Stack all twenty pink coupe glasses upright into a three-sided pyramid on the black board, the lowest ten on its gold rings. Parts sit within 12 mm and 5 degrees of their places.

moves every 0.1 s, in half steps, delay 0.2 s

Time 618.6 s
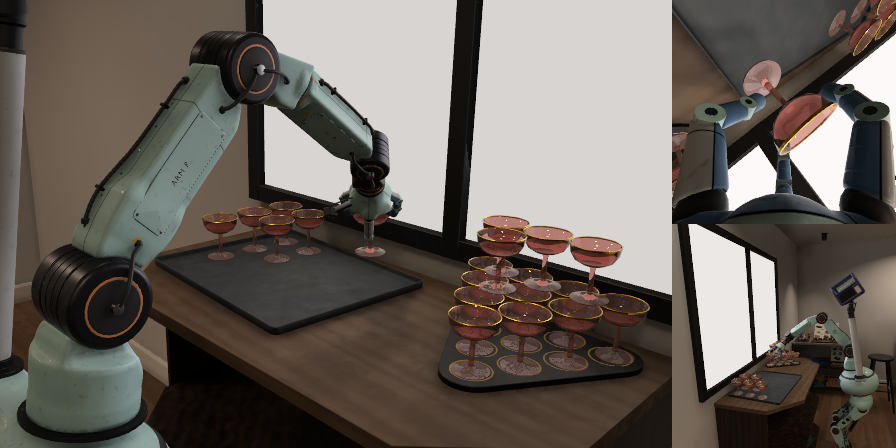C516 R525601595507570571506428570079t500468647i547527648m451528648e464515499

R543476402
R546476401
R543478402500502500500
R545476403
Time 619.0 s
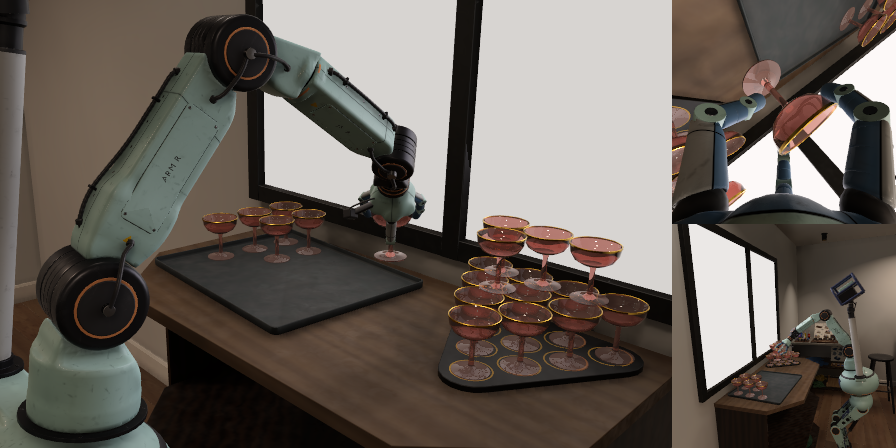C516 R534596573507570571506429570079t500468647i547527648m451528648e464511489

R545476405
R547476403
R549476404
R551478406498502501500
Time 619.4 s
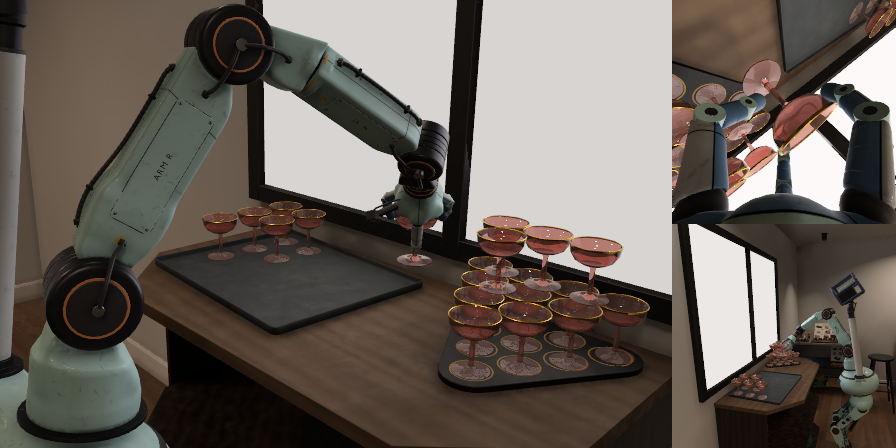C516 R546590549508570571507428569079t500468647i547527648m451528648e465509481

R554480408
R558482409500504500500
R563486412500506500500
R567490420500506500500
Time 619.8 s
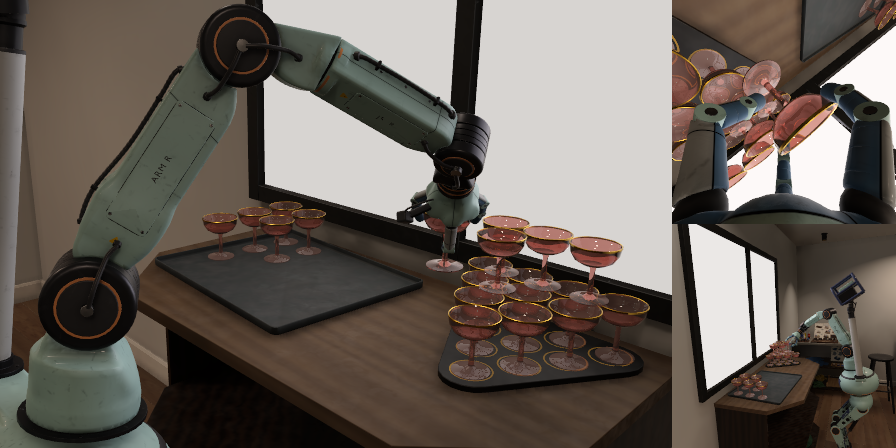C516 R556586531509570570508429570079t500468647i547527648m451528648e470510475

R574498432500508500500
R580506448501512498500
R584514470501514498500
R585522488500516500500
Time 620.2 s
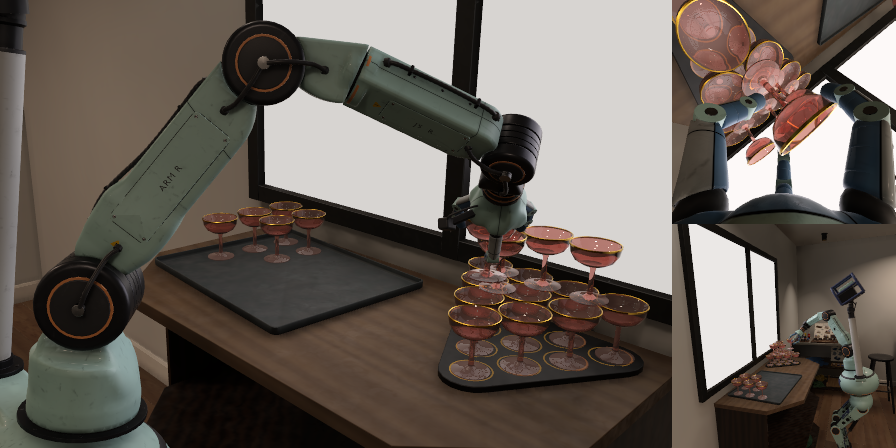C516 R572585516513570570513429569079t500468647i547527648m451528648e480516470

R578526504500516500500
R564526515501514498500
R542520519
R523512519501504498500
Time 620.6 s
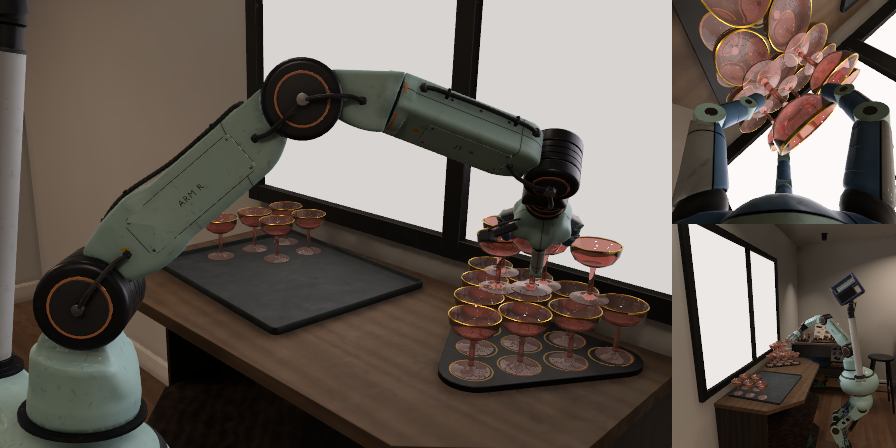C516 R589590515520571568520429568079t500468647i547527648m451528648e492527469

R513506514501504498500
R504502507
hold
hold
